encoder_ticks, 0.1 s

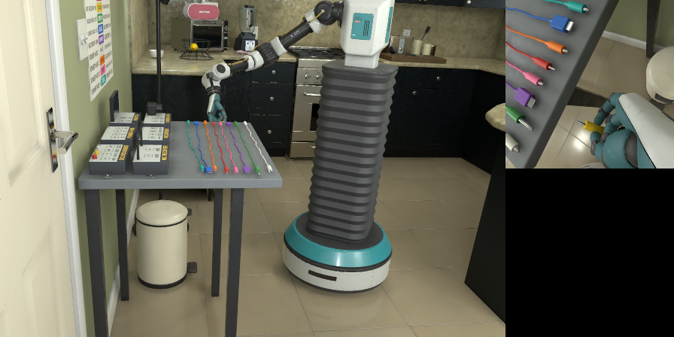R joints 8 51 63 89 -68 35, 405 -478 841, 6 88 -48, 63 -40 -66, 0, tips 10 61 113, 16 82 108, 6 46 74, -10 41 66, -22 39 60. Torso joints 415. Base. Camera 2174 383 1338, -87 -36 -34, -40 92 6
2138,2624,2770,3061,1269,2441,0,10,61,113,16,82,108,6,46,74,-10,41,66,-22,39,60,415,0,0,2048

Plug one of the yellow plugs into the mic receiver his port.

2165,2649,2768,3067,1268,2500,0,12,74,104,16,77,107,6,44,74,-10,41,66,-21,39,60,415,0,0,2048
